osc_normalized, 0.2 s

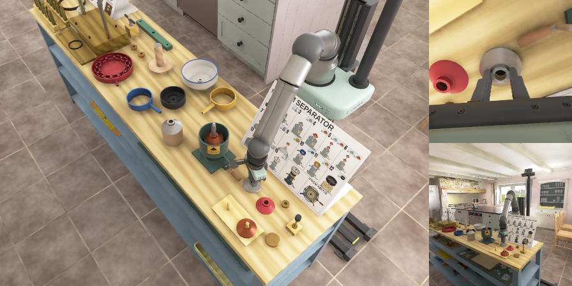R 582 184 840, 0 0 -100, -35 -94 0, 27. Base. Camera 1159 660 2049, -38 -47 -80, -78 62 0

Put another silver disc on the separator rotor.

[-0.001, -0.002, 0.134, 0.000, 0.000, 0.000, 1.00, 0.000, 0.000, 0.000]
